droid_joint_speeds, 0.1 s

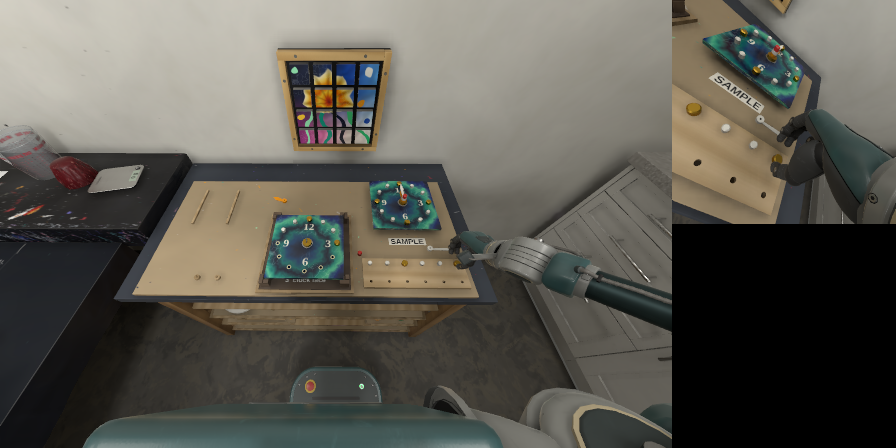R joints 57 89 -92 119 34 -34 61, 426 -354 857, 0 1 -100, 100 0 0, 31, tips 15 24 125, 24 69 125, 6 70 125, -10 40 66, -21 39 59. Torso joints 729. Base. Head 0 54. Camera 125 -6 1441, 59 0 -81, 0 -100 0

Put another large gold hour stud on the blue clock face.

[-0.02, 0.03, 0.00, -0.03, 0.03, 0.06, -0.05, 0.67, 0.000, 0.000, 0.000, 0.000, 0.000, 0.000, 0.000, 0.000, 0.000, 0.000, 0.000, 0.000, 0.000, 0.000, 0.000, 0.000, 0.000, 0.000, 0.00, 0.00, 0.00]
